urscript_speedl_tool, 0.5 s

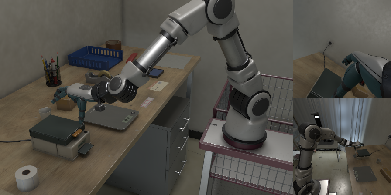R -265 520 922, -49 85 21, -78 -53 34, 96, tips 15 -12 123, 24 105 124, 6 106 125, -10 40 70. Camera 1579, 0 45 89, 100 -1 0

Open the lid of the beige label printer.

speedl(in_tool([-0.010, -0.078, 0.061, -0.29, 0.01, -0.02]), a=5)
rq_move(82)
set_thumb([0.000, 0.037, 0.003])
set_index([0.001, -0.037, 0.002])
set_middle([0.001, -0.038, 0.000])
set_ring([0.000, 0.001, -0.003])
